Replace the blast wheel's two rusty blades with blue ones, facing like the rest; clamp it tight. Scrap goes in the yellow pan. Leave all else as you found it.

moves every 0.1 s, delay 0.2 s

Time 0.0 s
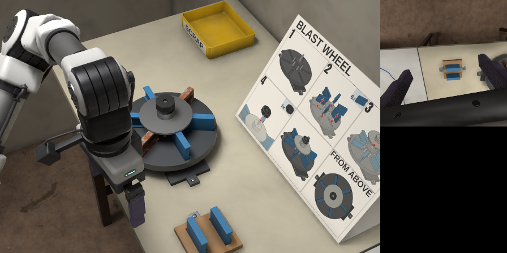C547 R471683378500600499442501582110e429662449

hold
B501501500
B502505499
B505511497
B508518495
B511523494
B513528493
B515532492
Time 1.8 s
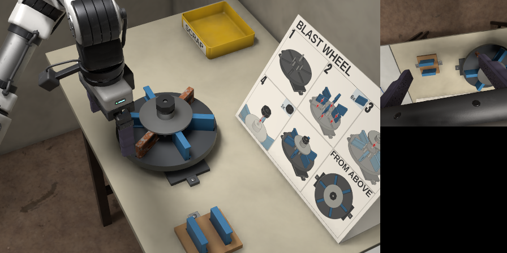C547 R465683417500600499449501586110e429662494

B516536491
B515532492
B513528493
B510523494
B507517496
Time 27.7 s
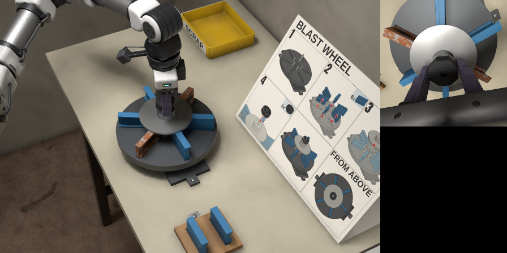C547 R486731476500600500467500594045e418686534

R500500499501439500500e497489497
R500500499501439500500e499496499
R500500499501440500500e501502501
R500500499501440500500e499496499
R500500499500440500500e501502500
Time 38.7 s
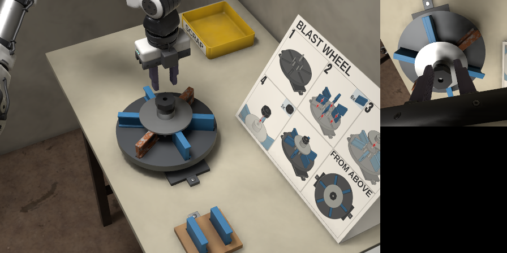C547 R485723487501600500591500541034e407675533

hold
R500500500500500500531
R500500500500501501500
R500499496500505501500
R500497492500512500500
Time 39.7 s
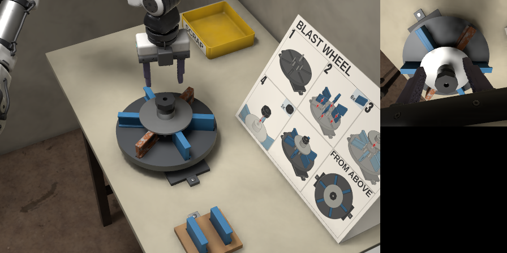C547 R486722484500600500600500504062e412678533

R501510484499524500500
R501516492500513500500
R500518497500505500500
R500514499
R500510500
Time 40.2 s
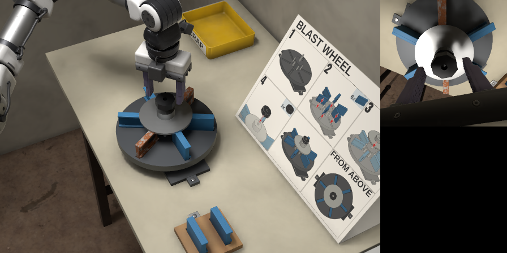C547 R486727476500600500592500461062e418684534

hold
hold
hold
R500500500500500500469
R500500500500496501500
R500500500500477500500
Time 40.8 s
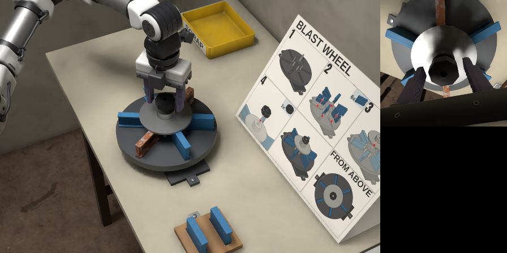C547 R486730476500600500592500461062e417685534

R500500500500456500500
R499498500500445500500
R500497500500447500500e493479493
R500497500500465500500
R500497500
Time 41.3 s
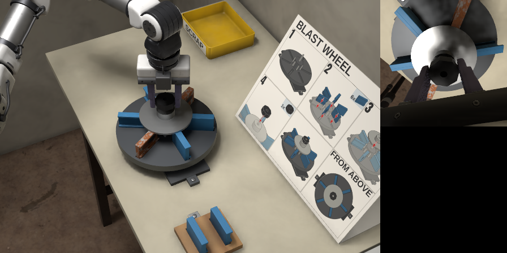C547 R486730476500600500598500518046e414677532

R500498500500496501500
hold
hold
R500497500
R500492500
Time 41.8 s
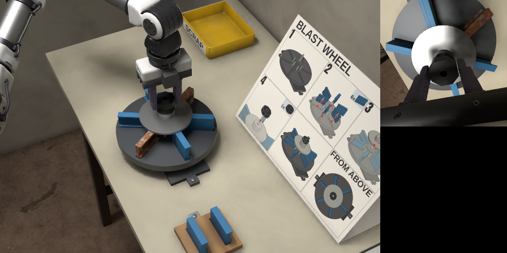C547 R486729476500600500592501539045e414676531

R500486500
R500482501
R500482507500502500500
R499487516500504500500
R498497531500507500500
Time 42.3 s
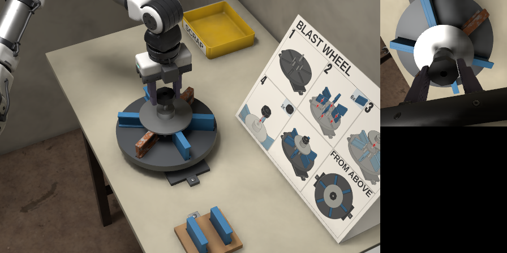C547 R486725476500600500592501539045e414674530

R498507542500509500500
R498515549500511500500
R498519551500512500500e480526515
R497522551500512500500
R497523551500512500500
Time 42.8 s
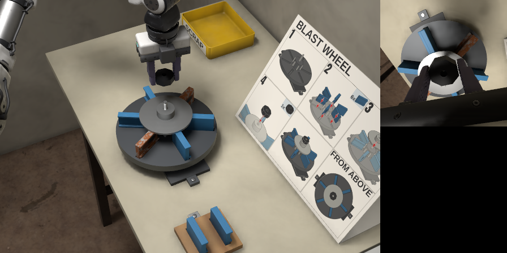C547 R485725495500600499597500525045e404681536

R497526549501512500500
R497529547501513500500
R498533544500513499500
R498534543500512499500
R498535539500511500500
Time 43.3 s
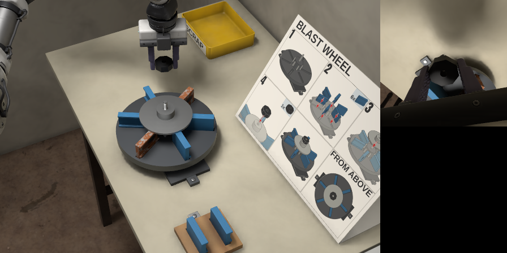C547 R484737517499600500600501506045e397690540

R498531536501510500500
R499524526501508500500
R499515517501505500500
R500507508
R500502503500501500500
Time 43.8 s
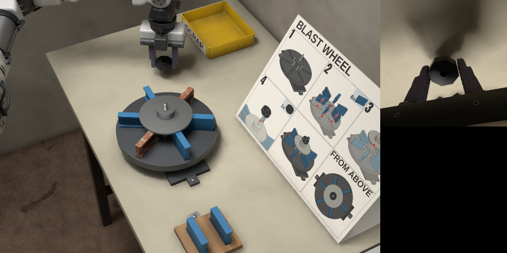C547 R483754536500600500599500486045e393701543

hold
hold
hold
R500504500
R500508500
R500513500
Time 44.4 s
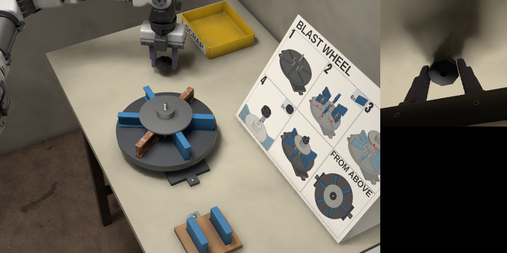C547 R483755538500600500599500485045e393701543

R500513500
R500511500
R500507500500500499500
hold
R500504500
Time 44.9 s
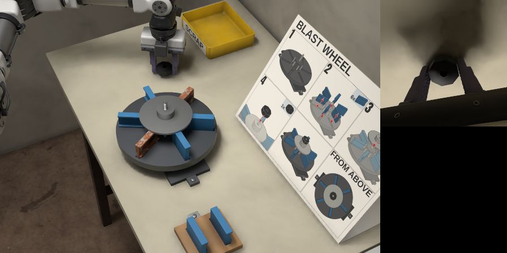C547 R483760538500600500599500485045e392704543

hold
hold
R500500500
hold
hold
hold
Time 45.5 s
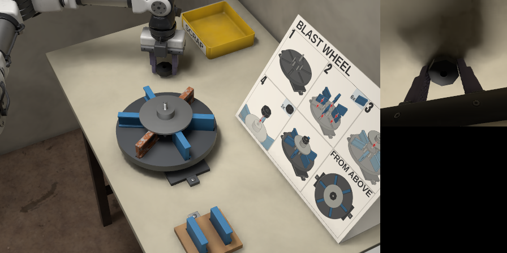C547 R483760538500600500599500485045e392704543

R500500500500500500515
hold
hold
hold
hold
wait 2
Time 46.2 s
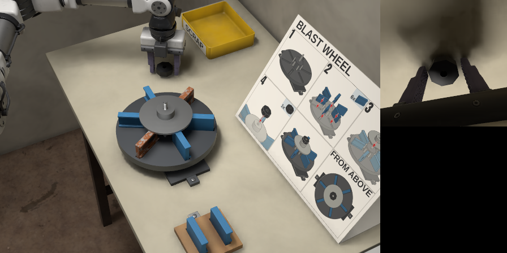C547 R483760538500600500599500485060e392704543

hold
R500498500
R500494500
R500484498
R500474495500501500500
R501468485500503500500
R501466474500506500500
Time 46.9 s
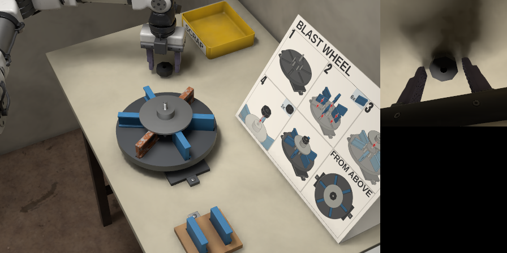C547 R483756537500600500599500485060e392703543

R502467463500508501500
R502468456500510501500
R503470452500510500500
R503471450499510500500
R503473449499511500500
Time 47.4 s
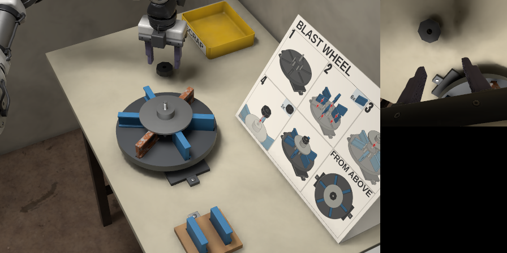C547 R484738519500600500596500471060e397692541

R503476448500511500500e523487493
R503478447500511500500
R503479447500510501500
R502483448500510501500
R502490452499509500500
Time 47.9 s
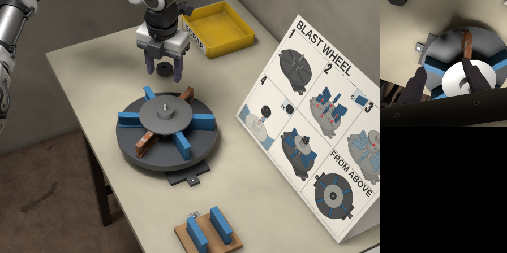C547 R485725493500600500589500454060e408684537

R502506463499507500500
R502521475499505500500
R501531488
R500531496e504517504
R500523500
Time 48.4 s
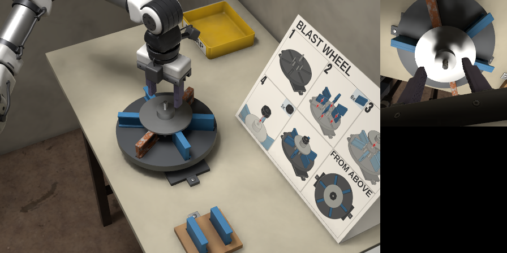C547 R486730476500600500583500444060e417683534

R500514500
hold
R500502500
hold
hold
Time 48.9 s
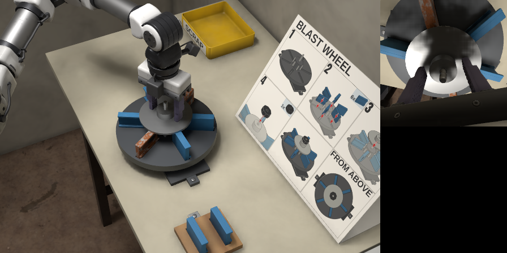C547 R486737476500600500583500444060e418687535

hold
R500500500500500500469
hold
hold
hold
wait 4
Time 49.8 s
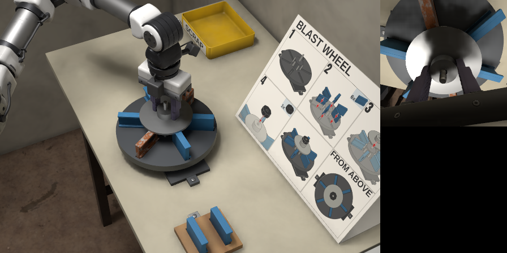C547 R486737476500600500583500444042e418687535

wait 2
R500493500
R500483500
R500467500
R500454499
R505453496
R511462491
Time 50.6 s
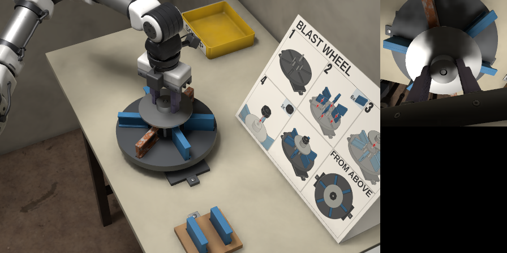C547 R486726476500600500583500444042e417682533

R521482483
R530499475e535498483
R537513470
R540518468
R541521467
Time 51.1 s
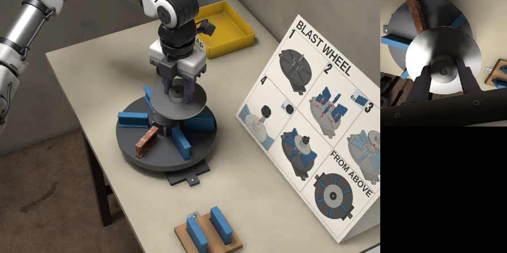C547 R495718468499600500583500444042e426677527

R541521466
R540522467
R538524468
R534530472
R529536477
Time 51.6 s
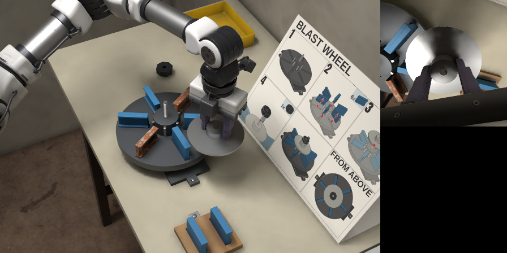C547 R516730452499600500583501444042e447680514

R523541482500500499500
R518541486
R512532490
R508520494
R503508497
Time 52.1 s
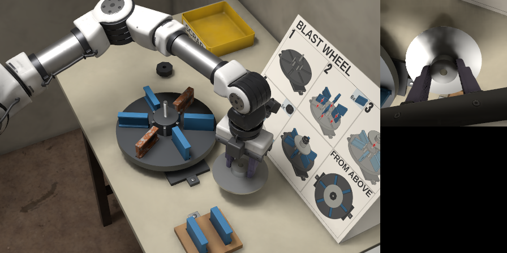C547 R528751441500600500583500444042e461691502

hold
hold
R500498501
hold
R500500500
R500504500
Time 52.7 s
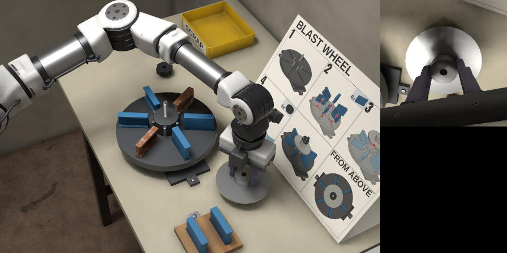C547 R529753440500600500583500444042e462693501

R500509500
R499511500
R499510500
R500506500
R500503500e501508501
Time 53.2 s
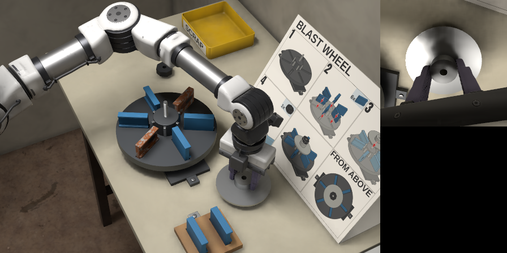C547 R529757440500600500583500444042e462695501

Re500505501
hold
hold
hold
R500500500500500500518
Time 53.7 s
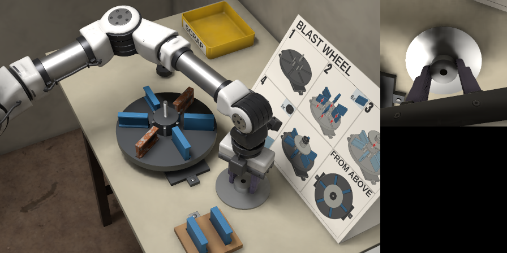C547 R529759440500600500583500444042e463697502

hold
hold
hold
hold
hold
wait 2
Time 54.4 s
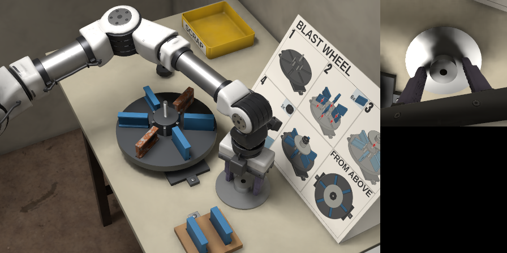C547 R529759440500600500583500444060e463697502

R500497500
R500493500
R500486501
R498480503500500500474
R494474510
R489471517501500499500
R484468526
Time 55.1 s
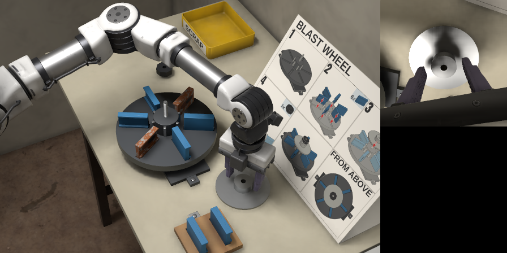C547 R529755441500600500583500444060e462694502

R479467533502500499500
R477470539502500499500
R475475541502500499500
R473482544502500500500
R472488546502500500500
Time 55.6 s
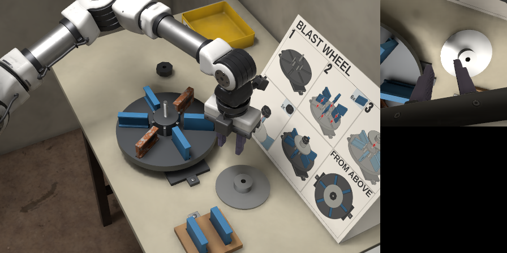C547 R520738456503600503583499444034e447684515

R471492547502500499500
R471493547502500499500
R471494547502500499500e458500524
R473498545502500500500e461503521
R478507536502500500500e468507517
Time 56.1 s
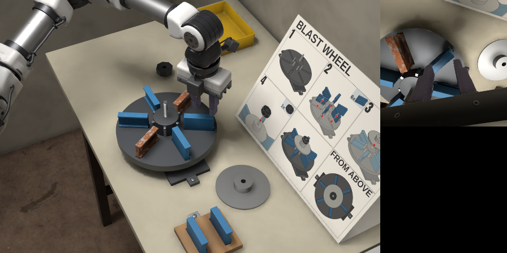C547 R507732477505600505583499444034e431681526

R484517526
R491525514501500500500
R497528507
R500522501
R500514500
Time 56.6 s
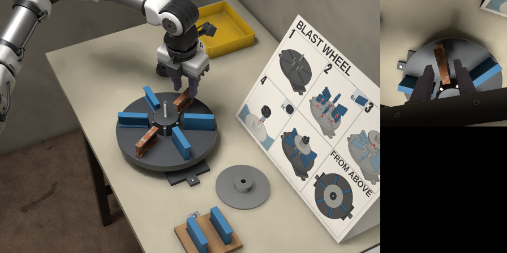C547 R497739493506600508583500444034e416686535

R500506499
R500502500
hold
hold
R500500500500500500466
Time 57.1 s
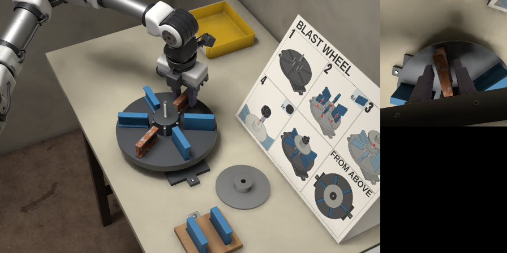C547 R497744494505600508583500444034e416688535

hold
hold
hold
hold
hold
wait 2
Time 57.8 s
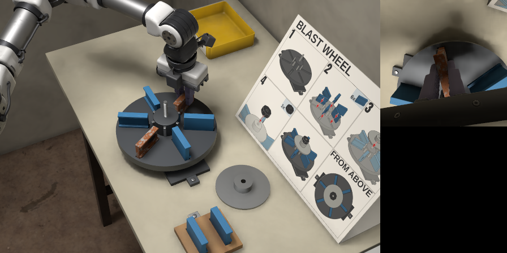C547 R497744494505600508583500444015e416688535

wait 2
R500497500
R500493500
R500486500
R500480500
R500476500
R500475500
R500476502
